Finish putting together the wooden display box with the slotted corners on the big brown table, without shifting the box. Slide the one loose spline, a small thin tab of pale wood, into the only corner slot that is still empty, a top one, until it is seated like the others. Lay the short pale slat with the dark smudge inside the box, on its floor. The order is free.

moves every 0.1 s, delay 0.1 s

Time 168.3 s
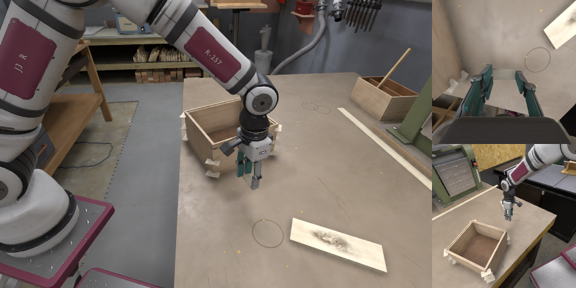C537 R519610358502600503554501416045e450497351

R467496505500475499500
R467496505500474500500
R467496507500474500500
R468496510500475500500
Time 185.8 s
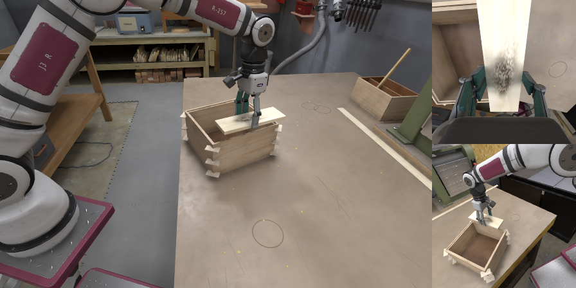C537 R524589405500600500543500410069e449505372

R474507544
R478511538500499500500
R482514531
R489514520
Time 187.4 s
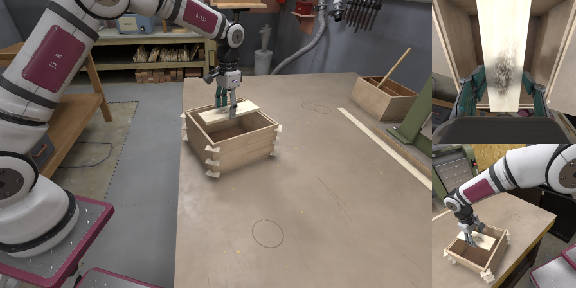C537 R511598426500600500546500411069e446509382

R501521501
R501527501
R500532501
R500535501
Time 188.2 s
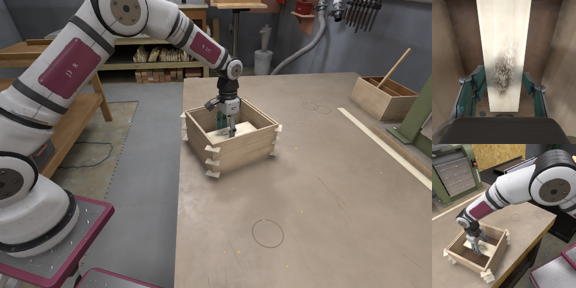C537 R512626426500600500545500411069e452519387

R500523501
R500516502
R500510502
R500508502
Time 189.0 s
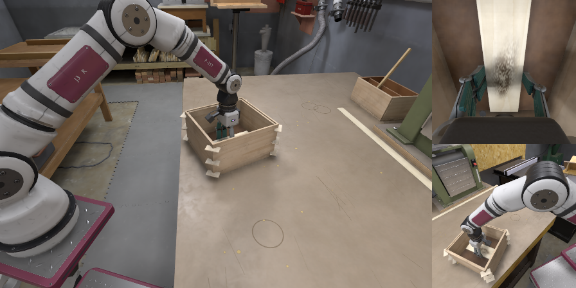C537 R512632426500600500545500411069e455523389

hold
hold
R500501502500500500508
R500500502
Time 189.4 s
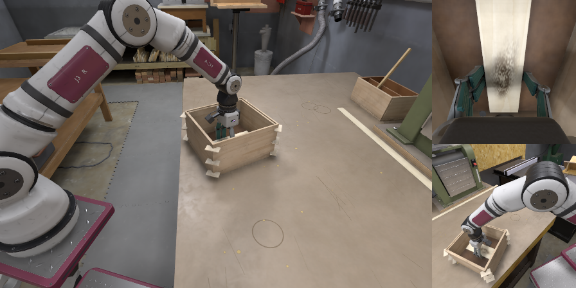C537 R512633426500600500545500411080e455523389

R500499502
R500493502
R500486502
R500475501
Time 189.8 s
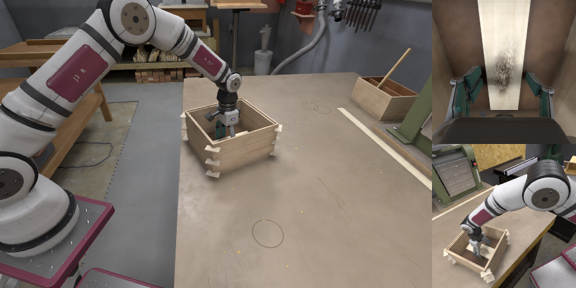C537 R512629426500600500545500411087e454521388

R501466502500500500503
R500459502
R500455502
R500452502
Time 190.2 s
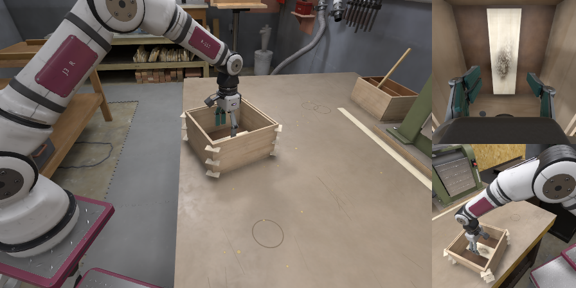C537 R512611426500600500545500411090e449513384

R500453502
R500458502
R500463502
R500473502
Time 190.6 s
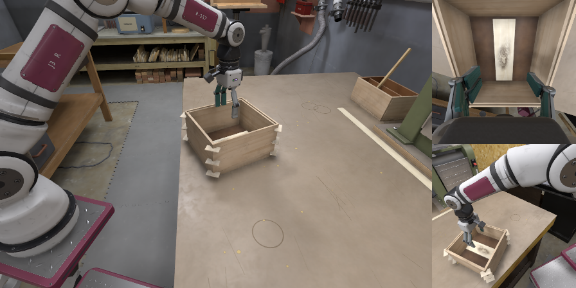C537 R512590426500600500545500411090e445507380

R500483502
R500492502
hold
hold
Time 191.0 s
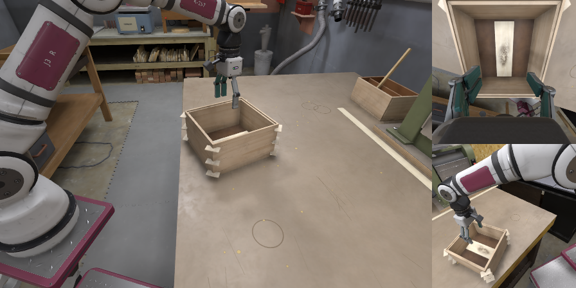C537 R512586426500600500545500411090e444506380

hold
hold
hold
hold
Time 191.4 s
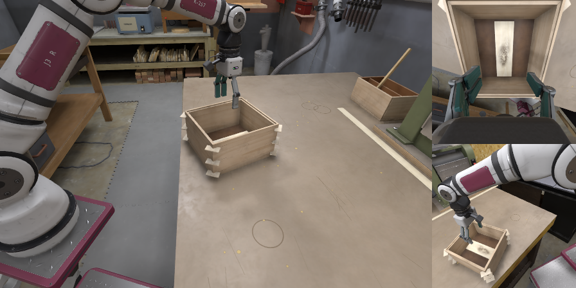C537 R512586426500600500545500411090e444506380

hold
hold
hold
hold
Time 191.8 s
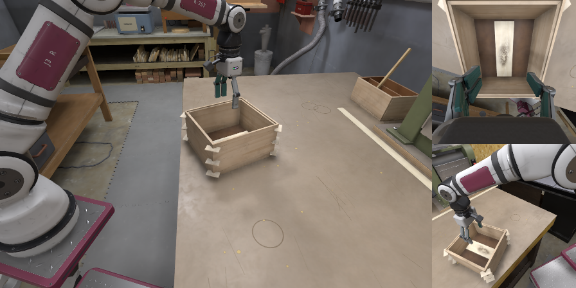C537 R512586426500600500545500411090e444506380

done
